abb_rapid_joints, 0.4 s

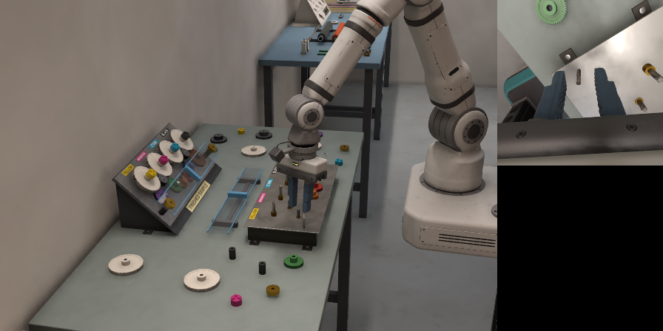R joints -40 19 121 3 35 -29, 402 292 115, 4 7 -100, 91 -41 0, 29. Torso joints 503. Base. Camera 105 1619 823, 28 -87 -41, -96 -29 -3
MoveAbsJ [-39.6,19.3,121.1,3.2,35.5,-28.7], vmax, fine, tool0;
g_MoveTo 29.5;
Set_torso [503.3];
Set_base [0.0,0.0,0.0];

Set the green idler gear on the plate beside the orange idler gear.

MoveAbsJ [-46.7,28.3,112.2,-0.1,37.5,-2.0], vmax, fine, tool0;
